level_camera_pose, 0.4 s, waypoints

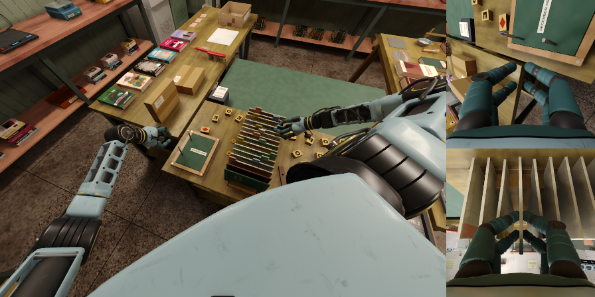R 277 607 453, -66 71 26, -36 0 -93, 0, tips 19 -6 130, 19 8 130, -19 7 130, -19 -7 130. L -275 590 401, 33 80 51, -14 57 -81, 11, tips 19 13 131, 19 -14 131, -19 -14 131, -19 14 131. Base. Head -30 60. Camera 738, 0 87 50, 100 0 0
R569652363434571526464500407000t500500500i500500500m500500500r500500500 L431647350533580551486557419011t500500500i500500500m500500500r500500500 B500500500 E500500

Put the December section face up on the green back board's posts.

R565642365t500527481i500460466m500461467r500539467 L431648351533580551486557419011 B500500501
